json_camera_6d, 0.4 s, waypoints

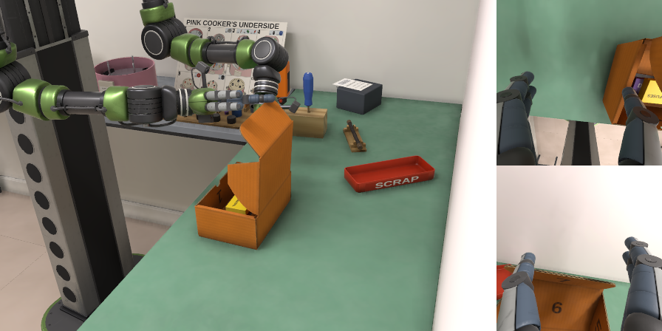R 10 -136 1048, 89 2 -46, -46 14 -88, 126, tips 0 -77 145, 12 74 147, -12 74 147. L 63 -46 1319, 16 86 48, -37 51 -78, 126, tips 0 76 145, 12 -74 146, -12 -74 147. Base. Camera 696, -5 -88 -48
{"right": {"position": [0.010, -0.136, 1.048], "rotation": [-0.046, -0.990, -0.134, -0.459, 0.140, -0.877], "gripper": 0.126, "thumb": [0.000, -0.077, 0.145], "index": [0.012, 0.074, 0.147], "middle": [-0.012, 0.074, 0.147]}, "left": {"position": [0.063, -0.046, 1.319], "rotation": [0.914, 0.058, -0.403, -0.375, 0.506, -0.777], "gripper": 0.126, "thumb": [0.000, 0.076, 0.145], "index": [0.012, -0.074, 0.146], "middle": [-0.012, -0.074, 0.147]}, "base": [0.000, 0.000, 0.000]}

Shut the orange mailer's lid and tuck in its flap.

{"right": {"position": [0.003, -0.117, 1.062], "rotation": [-0.081, -0.992, -0.098, -0.470, 0.125, -0.874], "gripper": 0.126, "thumb": [0.000, -0.081, 0.142], "index": [0.012, 0.074, 0.147], "middle": [-0.012, 0.073, 0.147]}, "left": {"position": [0.063, -0.040, 1.324], "rotation": [0.913, 0.068, -0.402, -0.372, 0.540, -0.755], "gripper": 0.117, "thumb": [0.000, 0.071, 0.147], "index": [0.012, -0.074, 0.146], "middle": [-0.012, -0.074, 0.147]}, "base": [0.000, 0.000, 0.000]}
